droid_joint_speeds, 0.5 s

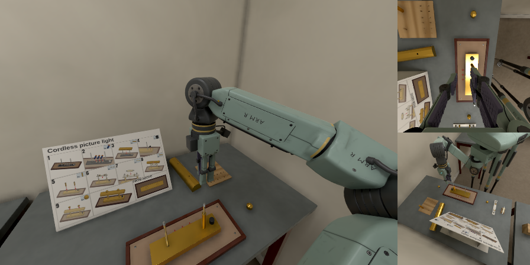R joints 64 117 -58 112 -51 107 121, 573 17 228, -1 -1 -100, -86 -51 2, 28. Torso joints 614. Base. Camera 248 7 517, 91 7 -41, 8 -100 0

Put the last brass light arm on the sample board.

[-0.45, -0.10, -0.54, -0.50, -0.40, -0.15, -0.29, 0.77, 0.001, 0.000, 0.000, 0.000]
